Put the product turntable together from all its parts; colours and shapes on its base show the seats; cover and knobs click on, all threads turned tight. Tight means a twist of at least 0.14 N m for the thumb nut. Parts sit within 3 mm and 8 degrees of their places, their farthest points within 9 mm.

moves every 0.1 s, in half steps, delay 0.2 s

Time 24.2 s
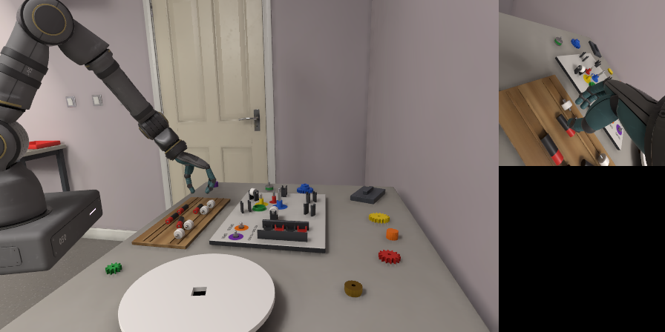C512 R457561460500600500600500493028t513519605i520559605m505560605e397455420

R473512490500518500500
hold
hold
hold
hold
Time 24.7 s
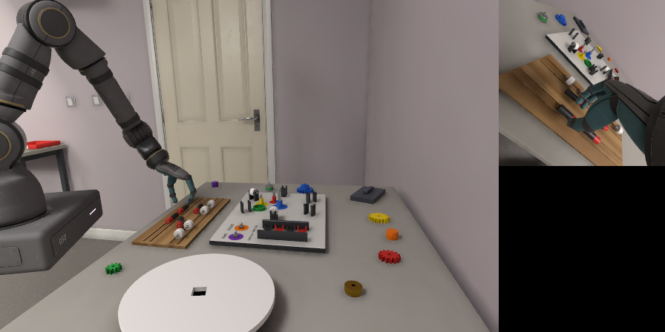C512 R448565458501600500596500474028t513519605i520560605m505560606e397456422

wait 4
R502512500500498500500t500502500m500499500
R502522500499496502500t500507499i500498500m500497499
R502528500t500503500m500497500
R502524500t500503499m500498499
R500520500t501507498i500496499m500496499
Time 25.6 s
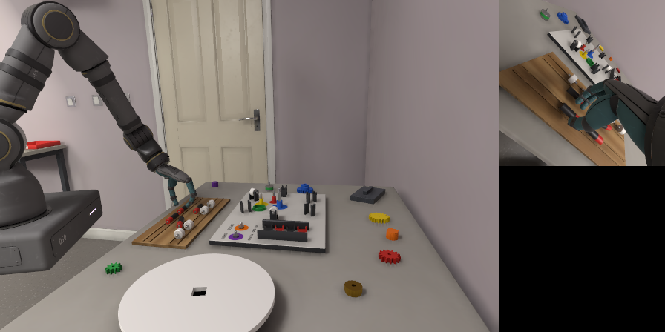C512 R448568458500600500597500475022t513523604i520558605m505557605e399457423

R500514500t500504500i500495500m500496500
hold
R501502498t499501501i500497501m500497501
Rt500503500i500495500m500501500
Rt500504500i500499500
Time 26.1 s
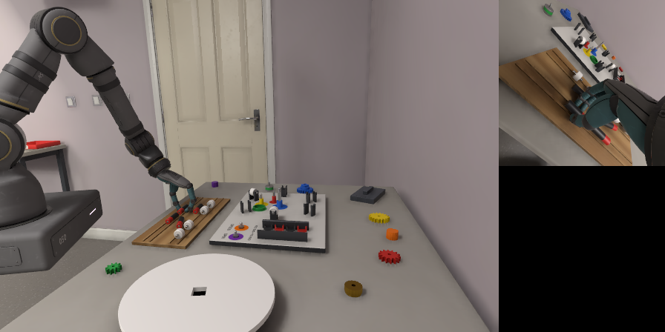C512 R448571458500600500597500475014t513527604i520554606m505553605e400459425

Rt500504500
Rt500501499i500497499m500499500
Rt500506498i499494498m500496499
hold
hold
R500500498t501506498
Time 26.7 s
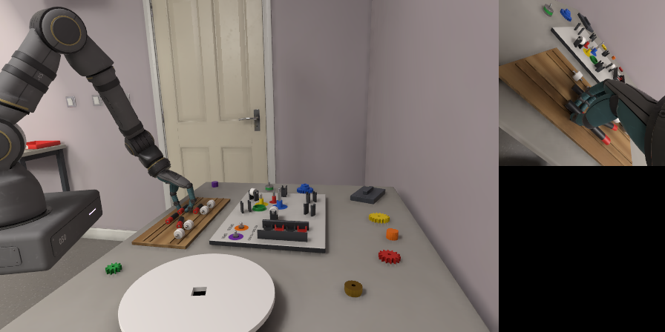C512 R448571458500600500597500475011t513528604i520552605m505553605e400459425

R500488498t501507498i500495499m500497499
R501474496t501508498i500494499
R512452489t501509497m500496498
R528440479t501511496i499493498
R561450454t502512496m500495498
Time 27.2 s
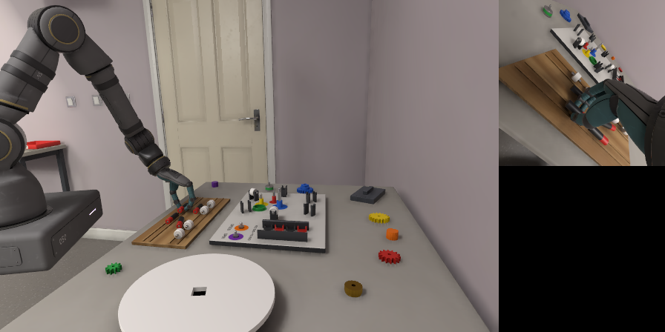C512 R448568458499600499597500475010t513529604i520551605m505552605e398457422

R590474432t502513495i498492497
R612492412
R621498408t502515495i498491497m499493498
R623498406
R623500406500498498500
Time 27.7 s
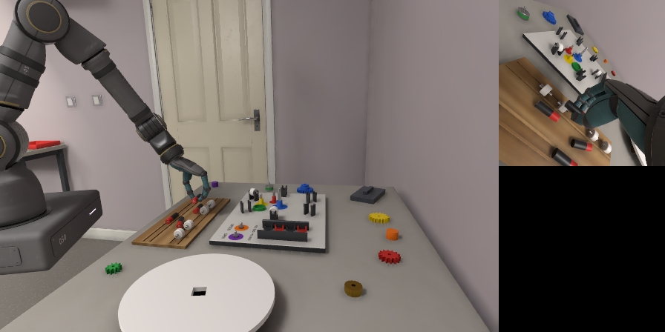C512 R466561444499600500597501475009t513530604i520551605m506552604e400456415

R622502404t502516494
R621502406
R612506412
R597510426
R566514449
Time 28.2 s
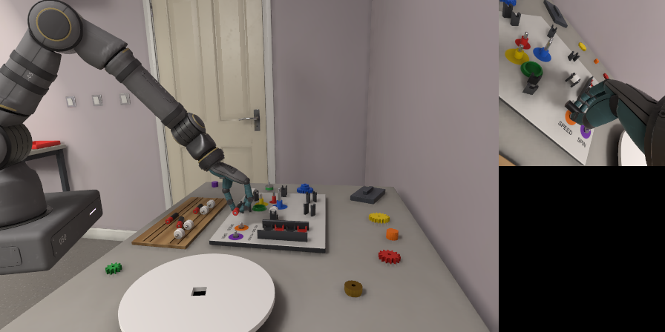C512 R494561423499600499597501476009t513530604i520551605m505552605e414463407

R535512475
R512508491
R503504497
hold
hold
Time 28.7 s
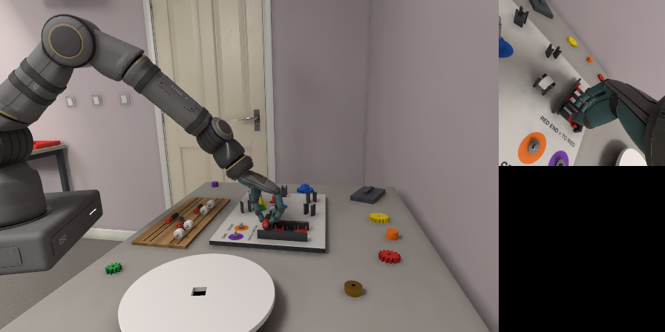C512 R506564414500600499597500476009t513530604i520551605m505552605e419469404

R500500500
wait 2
R498500500502500500500
R496502501504502499500
R496506501
R496508501e503504495
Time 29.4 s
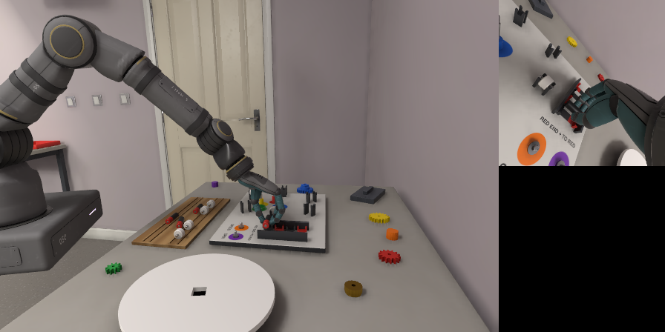C512 R505564414500600500597500476009t513530604i520551605m505552605e419468404

R498510500e505506495
R500510498e505506497
Re504504501
hold
R500504498500500502500
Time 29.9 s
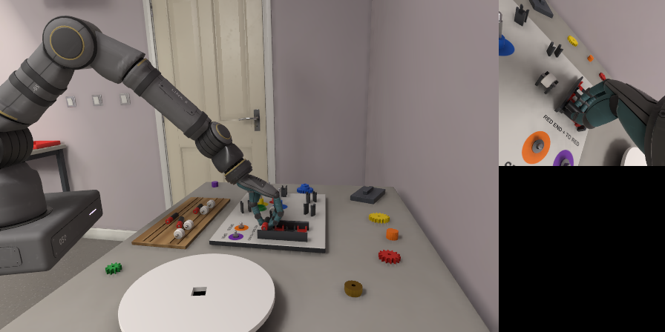C512 R505566414500600501597500475009t513530604i520551605m505552605e420469403

hold
hold
R500504500
Rt502512496i499493498m500495498
R500500500t501504499i500498499m500498499
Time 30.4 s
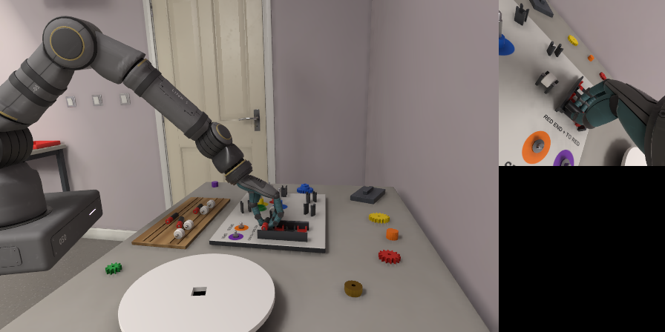C512 R505566414500600501597500475009t513530604i520551605m505552605e420469403

R500498500500498500500t500499500i500501500m500501500
R500498500t500499500i500501500m500501500
R500496500t500498500i500502500m500502500
R501492498t500498500i500502500m500502500
R503488497t500498500i500502500m500502500
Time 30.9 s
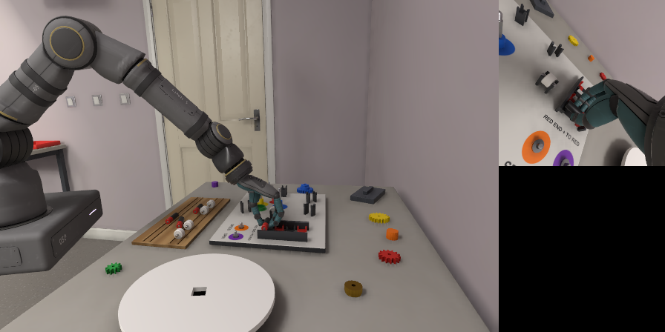C512 R505566414500600501597500476012t513528604i520553606m505553605e420469403

R503486495500498500500t500498500i500502500m500501500
R501486498t500498500
R500488498t500498500
hold
hold
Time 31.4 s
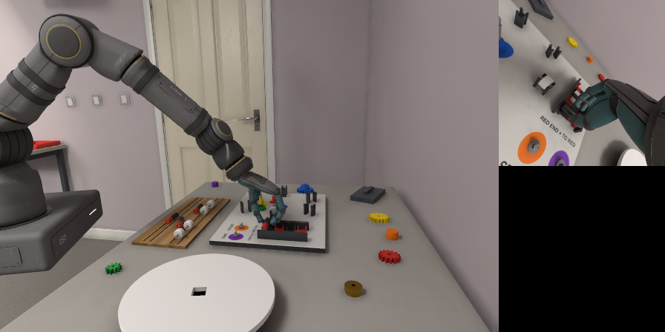C512 R505563414500600501597500477017t512525604i520555606m505555605e419468401

Rt500502500i500496500m500498500
Rt500504500i500494500m500495500
Ri500494499
Rt500504500i500493499m500495500
R500500500t500504500i500494500m500495500
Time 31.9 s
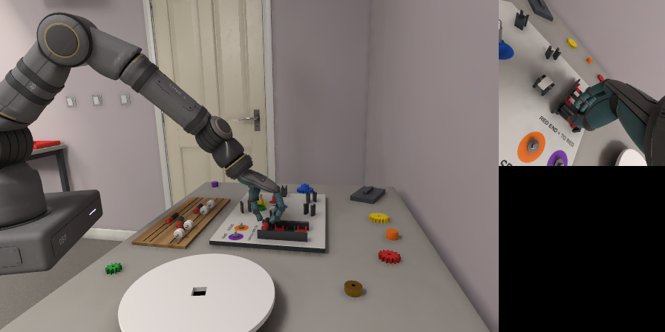C512 R505563414500600501597500477013t512526604i520552606m505552605e419468401

Rm500495500
Rt500504500i500495500m500495500
Rt500504500m500495500
Rt500504500
R500504498t500504500m500497500
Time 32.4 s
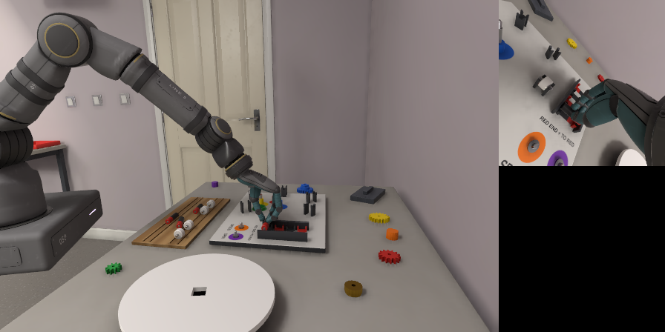C512 R505563414500600501597500477000t513532604i520544606m505545605e419468401

R500510500t500501500m500498499
R500514500t501506498i499496499m500496498
R500516500t501512495i498493498m500493497
R498518500t502517493i497491496m499492496
R498520500t501511496i498494498m499495498
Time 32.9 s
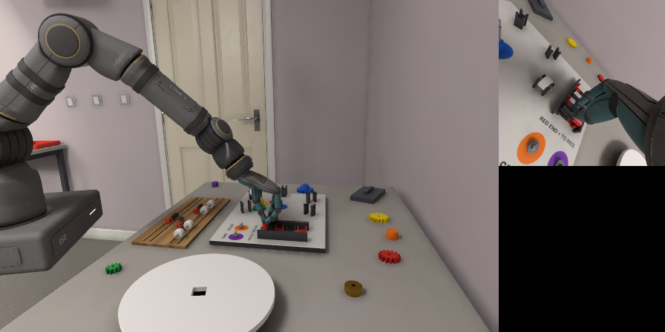C512 R505564414500600501597500477000t513534604i520542605m505542605e419469402

R498522500t501506498i499498499m499497499
R498526499499500502500
R497528497
R498528499
R496524499
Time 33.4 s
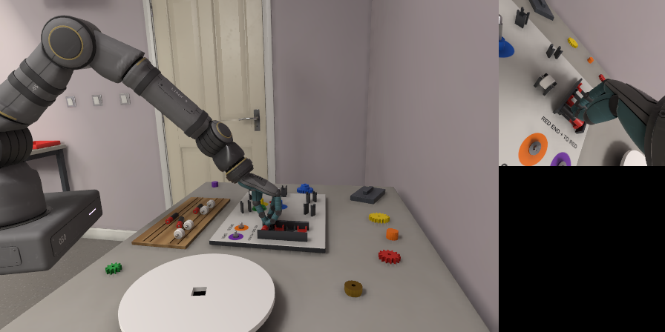C512 R506566414500600501597500477000t512536604i520541605m505544606e420470403

hold
hold
R498510499t501504499
R498496499t501501499i500500499m500498498
R498480499t501495500i501506500m501503499
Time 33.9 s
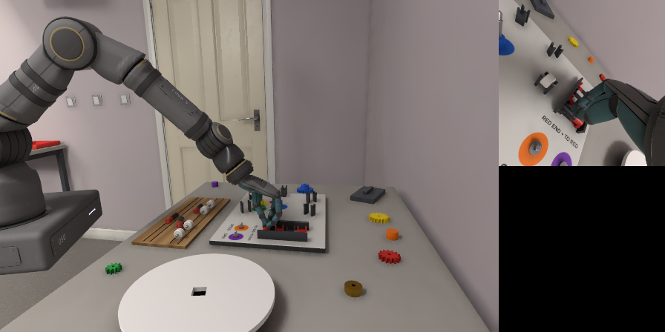C512 R506566414501600500597499477000t512536604i520541605m505544606e420470403

R495464505t501496500i500505500m501502499
R485452532500494500500t500491501i501509501m500508501
R473450566500488500500t500488501i500513501m500512501
R458464605500482500500t500484500i500517500m500516500
R448484632500476500500t500486500i499514500m500514500
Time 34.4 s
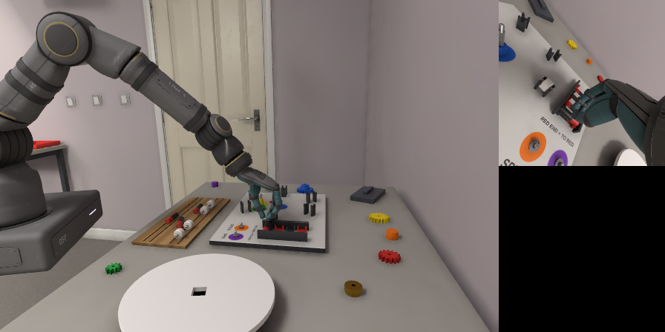C512 R504559417500600500598500479006t513530604i520548605m505549605e416465403

R444496648500474500500
R443500652500472500500e490498544
R441500653500474500500
R441500651502474501500
R441500653502472501500
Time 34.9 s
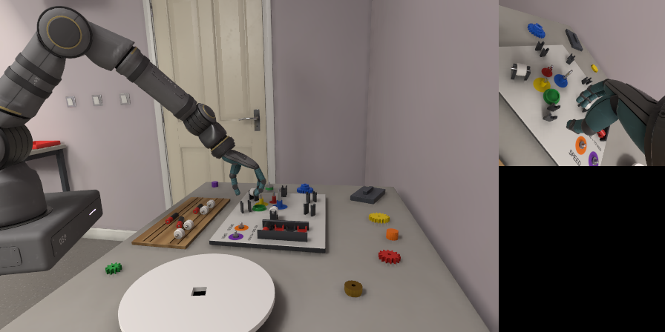C512 R492556449500600500600500499037t512514604i520564606m505565605e412463413

R441502651500472500500
R441508651500472500500
R441518651502474500500
R443528650502474500500e514550565
R443534650502474500500
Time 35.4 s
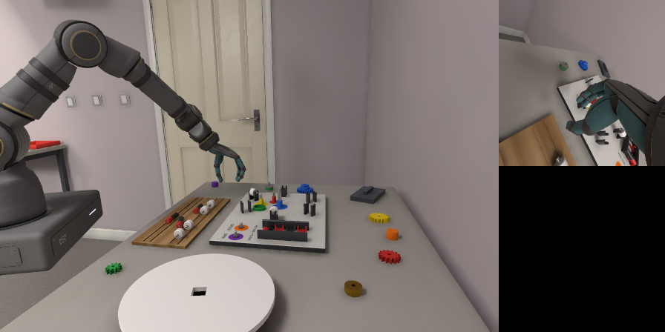C512 R478557485500600500598500520038t512514604i520564606m505565605e413468426

R444532648500472500500
R447528637502474500500
R460518603502480500500
R475510564502488500500
R488502528
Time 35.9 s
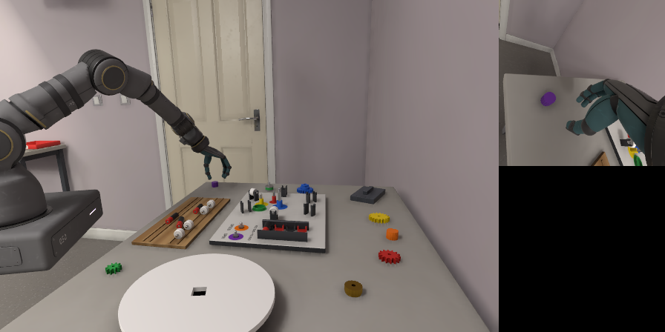C512 R465564519500600500592501540038t512514604i520564606m505565605e414483442

hold
hold
hold
hold
R501498498
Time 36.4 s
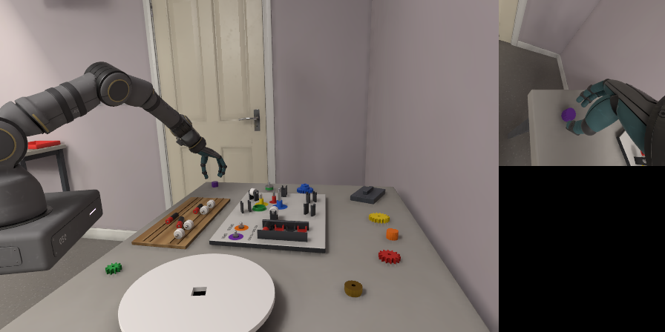C512 R463565525500600500590500543038t512514604i520564606m505565605e413485444

hold
R501498498
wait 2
R504512499t500502500i500499500m500499500
R506524500t501507499i500496499m500496499
R506530500t500501500i500499500m500498500
R504526499t500505500i500497500m500497500
R501520498t500500501
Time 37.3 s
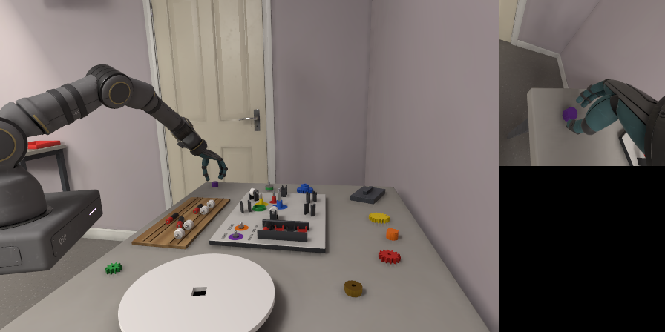C512 R464569525500600500590500543032t513518604i520562605m505562605e414488445

R500514498t500503500i500495500m500495500
R500508498t500504500i500495500m500495500
Ri500495500m500495500
Rt500504500i500495500m500495500
Rt500504500i500495500m500495500
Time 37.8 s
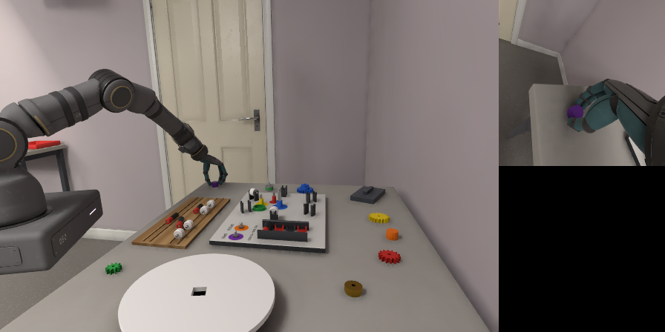C512 R464572525500600500590500543023t513521604i520557605m505557605e414489446

Rt500504500i500495500m500495500
Rt500502499i500498499m500499499
Rt501509497i500496498m500497498
R501496498t501515496i499494498m500494497
R502486493500502500500t501516495i499493498
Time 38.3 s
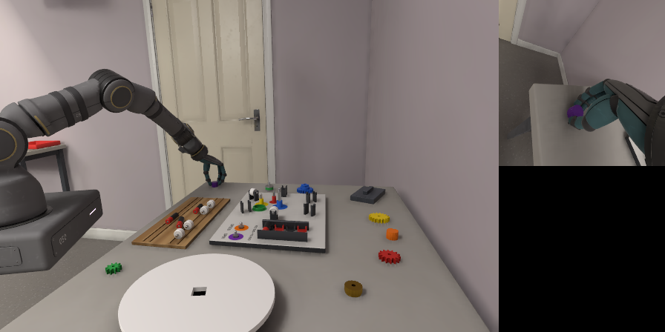C512 R464572525500600500590500543018t513522604i520553605m505554605e414489446

R504468483i499492498m500493497
R510440450500504500500m499492497
R520418413500508500500t502515496e500414432
R527426376500510500500e495406415
R532450356500512500500e488416412
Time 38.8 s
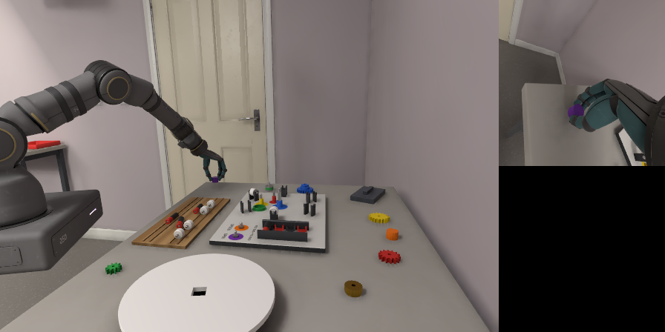C512 R465563517500600501591500541016t513524604i521553605m505553605e414480440

R532478348498512500500e482430420
R534492345498514500500e480442427
R533498343498514500500
R533500343500514502500
R534500345499512502500
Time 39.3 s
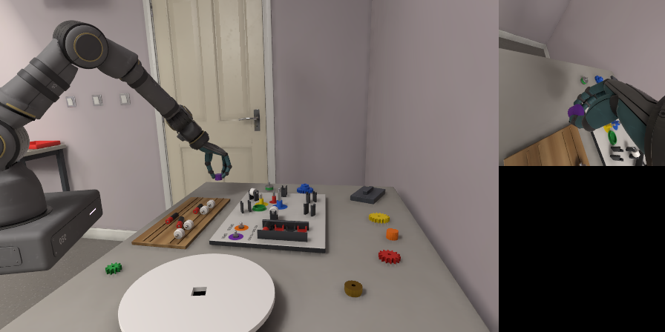C512 R473556483501600500595499532016t513524604i521553605m505553605e410463421

R534500347498512500500
R534502347498512500500
R534504345500514500500i498491497
R534510345500514500500
R532514348500514500500
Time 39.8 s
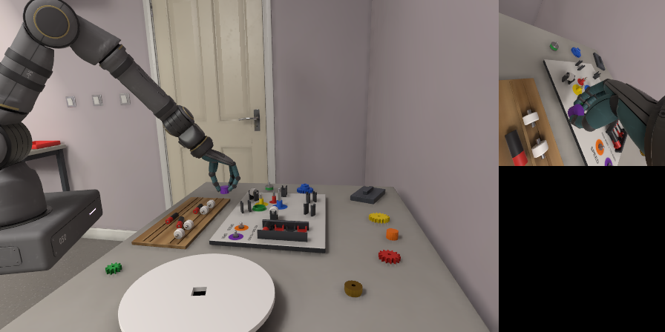C512 R480557447500600500598500522016t513524604i521553605m505553605e405457409

R531520352498512500500
R529524361498512500500
R523522393500508500500
R516518430500506500500
R508510467
